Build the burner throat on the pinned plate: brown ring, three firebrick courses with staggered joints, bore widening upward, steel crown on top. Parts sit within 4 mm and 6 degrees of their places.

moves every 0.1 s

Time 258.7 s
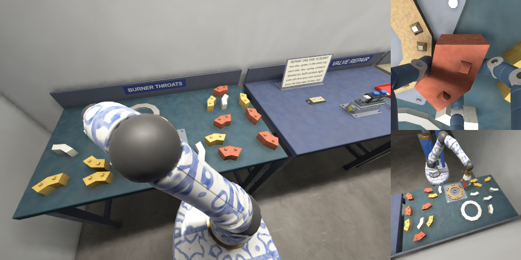C551 R428645327500600500401500490051t500463646i527518646m474518645e485547280

R522480531500490498500e507496510
R514484519500494499500e506497506
R506491508i484484492m514484493
R502497502
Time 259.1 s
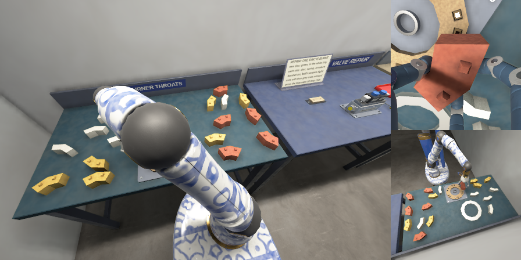C551 R436637338502600500403502478051t500463646i527517646m474517645e488546283

hold
Ri485484492
R501500500
R501504500500499500500
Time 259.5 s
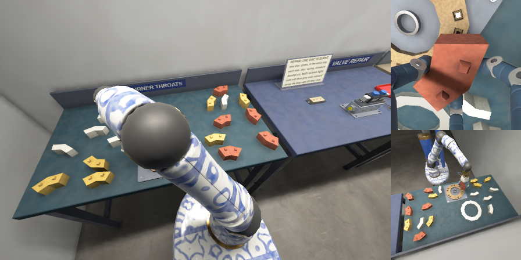C551 R436638338502600500403502478051t500462647i527516646m473516645e488546283

R502510500t500521493i486484492m513485493
R502516500
R503519501500500501500
R504518501i487484493m512485493
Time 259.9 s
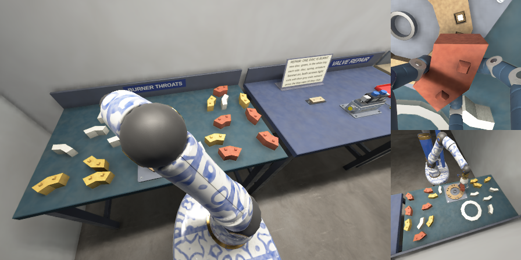C551 R437645339501600500403501477051t500462647i527516645m473516645e486547284

R504516501
R503514500
R502510500
R502506500
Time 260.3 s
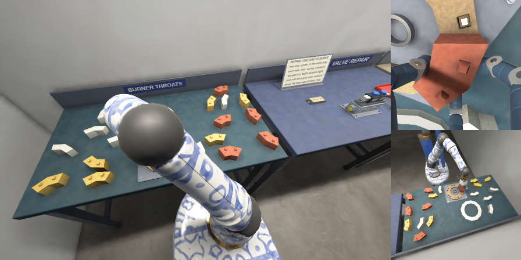C551 R438651339501600500403501477052t500461647i527516645m473515645e485548286

R501504500t500517495i490488495m510491496
R501502500t500506499i497496499m503496499
R500501500t500499500i501500500m499500500
Rt500499500i501500500m499500500
Rt500498500i502500500m498501500
